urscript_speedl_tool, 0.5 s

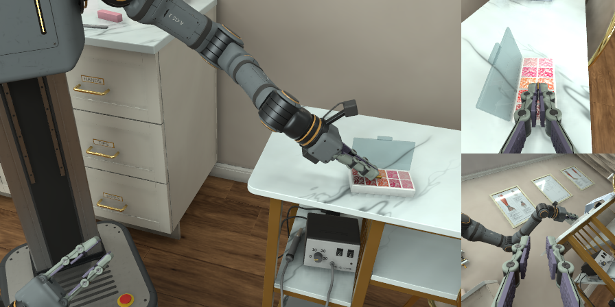R -231 600 569, 75 -51 43, 66 62 -41, 24. L 287 546 753, 83 56 -6, -7 0 -100, 2. Camera 881, 1 56 83, 100 -1 0

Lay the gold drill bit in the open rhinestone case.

speedl(in_tool([0.000, 0.000, 0.000, 0.00, 0.00, 0.00]), a=5) # right
rq_move(197) # right
speedl(in_tool([0.000, 0.000, 0.001, 0.00, 0.00, 0.00]), a=5) # left
rq_move(208) # left
